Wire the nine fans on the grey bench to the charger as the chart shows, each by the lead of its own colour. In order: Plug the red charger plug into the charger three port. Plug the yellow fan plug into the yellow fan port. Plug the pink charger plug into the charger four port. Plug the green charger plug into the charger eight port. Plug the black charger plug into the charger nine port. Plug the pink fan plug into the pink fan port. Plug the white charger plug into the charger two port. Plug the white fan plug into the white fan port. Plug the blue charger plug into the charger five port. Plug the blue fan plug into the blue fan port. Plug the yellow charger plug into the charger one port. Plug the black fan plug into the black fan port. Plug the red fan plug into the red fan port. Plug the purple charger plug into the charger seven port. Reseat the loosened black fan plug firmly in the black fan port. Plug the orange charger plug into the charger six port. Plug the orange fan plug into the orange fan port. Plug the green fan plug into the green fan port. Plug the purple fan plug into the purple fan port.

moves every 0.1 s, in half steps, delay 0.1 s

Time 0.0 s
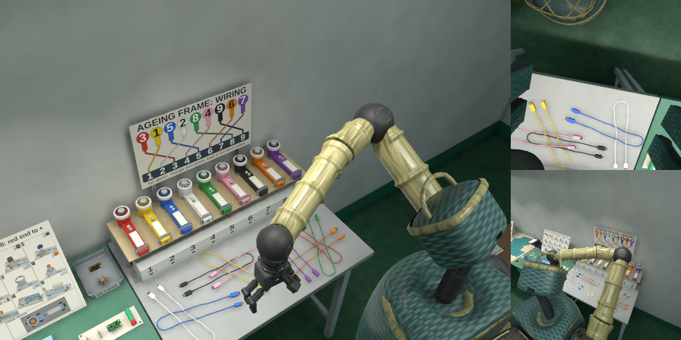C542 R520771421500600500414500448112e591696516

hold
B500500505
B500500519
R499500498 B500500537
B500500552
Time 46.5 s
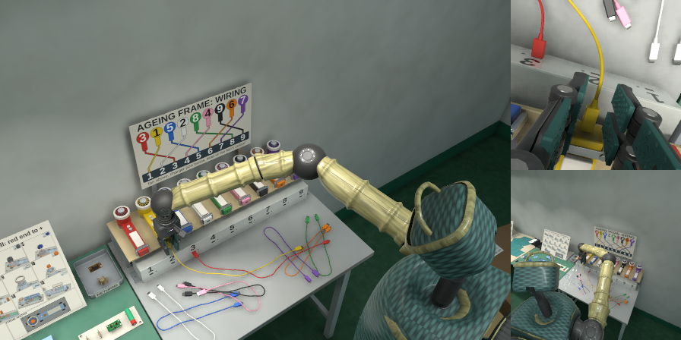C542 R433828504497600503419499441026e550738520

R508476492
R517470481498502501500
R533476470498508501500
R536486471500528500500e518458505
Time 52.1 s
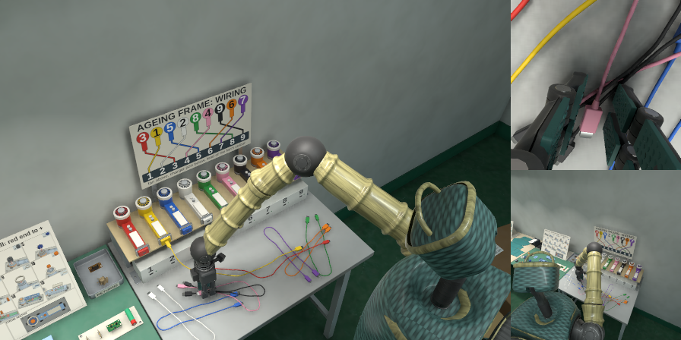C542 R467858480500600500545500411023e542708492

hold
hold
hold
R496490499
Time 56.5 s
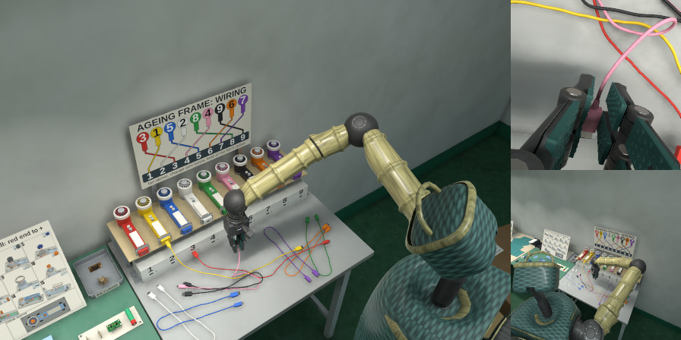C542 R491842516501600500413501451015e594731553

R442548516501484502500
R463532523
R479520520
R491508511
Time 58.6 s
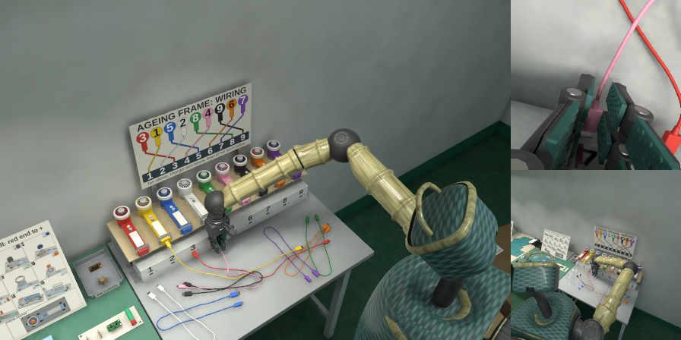C542 R474851523500600496419497441015e582745549

R489500513
R486500518
R485500521
R484500519505500505500
R489502513508500506500
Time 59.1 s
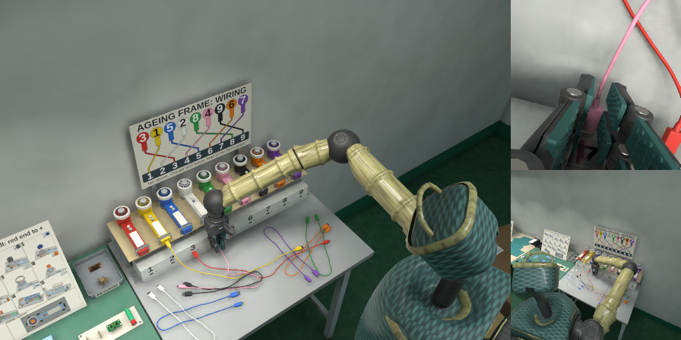C542 R474851525500600495419497441015e581745549

R493502510510500507500
R494502508
R495500505501500504500
R498498501500500500500
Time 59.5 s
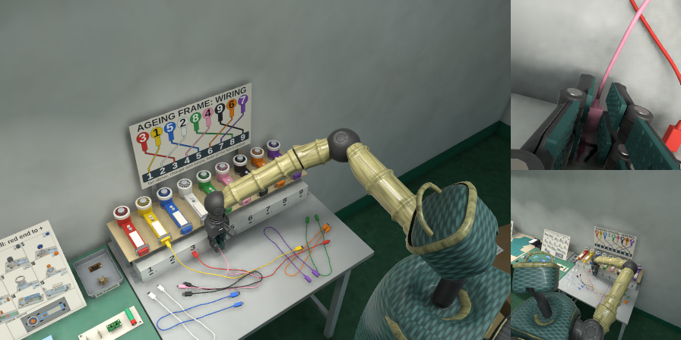C542 R473851525498600499419498441015e581744549

R501498498500500500500
hold
hold
R501498498500500500514
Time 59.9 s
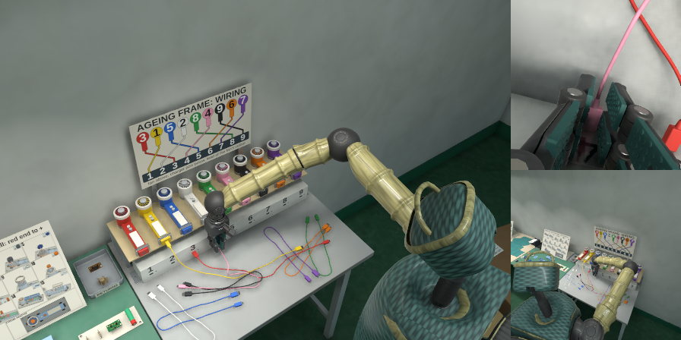C542 R473851525498600499419497441015e582744549

hold
hold
hold
R503492495
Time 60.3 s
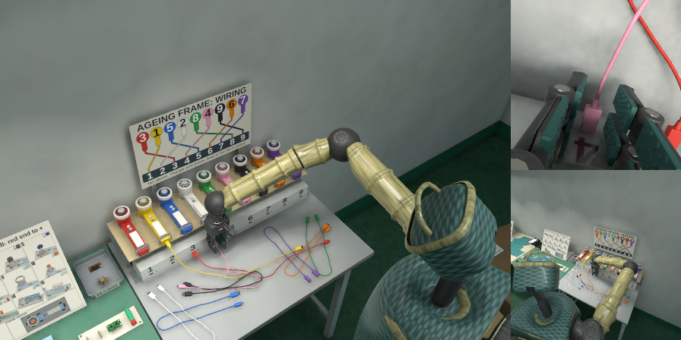C542 R474851525497600499419497441029e582744549

R507478490
R521470492
R540472503
R564480520498506499500
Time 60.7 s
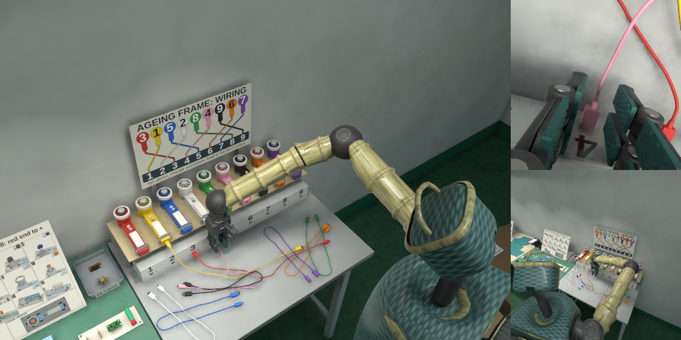C542 R476847523497600499419497441029e584741550

R585490537498516499500
R600500547499524498500
R608502551501530498500
R612502552501534498504
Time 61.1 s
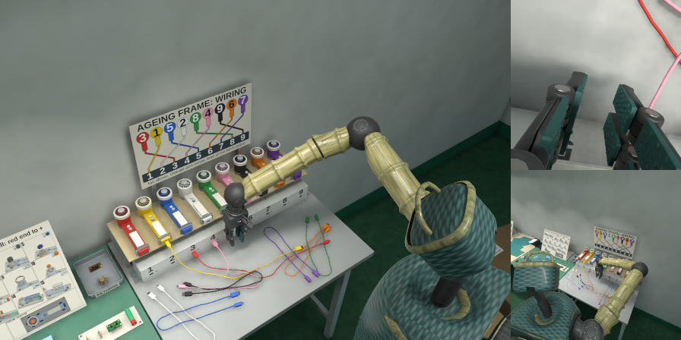C542 R496845532498600499412497453029e606735559

R612502552499536498500
R613502554499536498512
R613504554499536498500
R610504552499536498508
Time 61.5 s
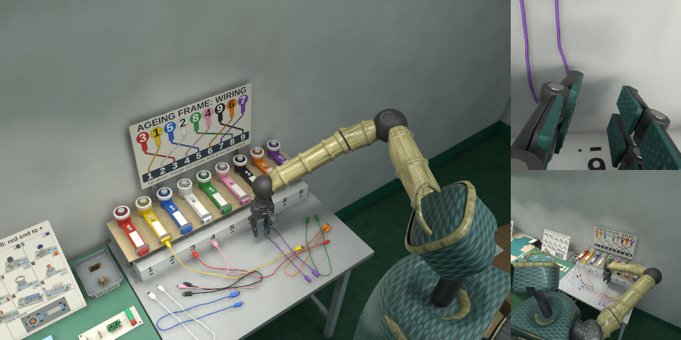C542 R518845542498600500403498475042e624733564

R610502552499536498500
R610502552501534498508
R610504552501534496500
R600510545499526496508
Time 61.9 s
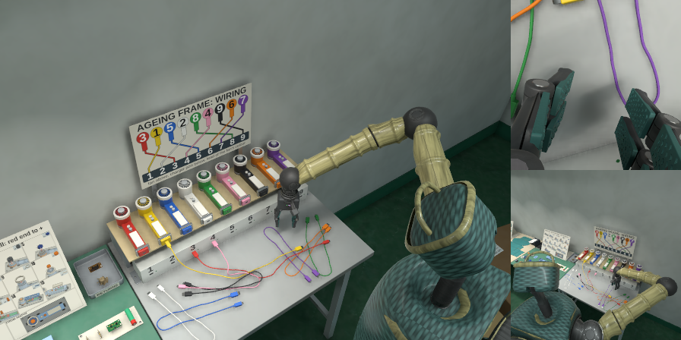C542 R543846554498600500400498502058e650732566

R584516541499514498500
R562520530
R536520517
R516516506
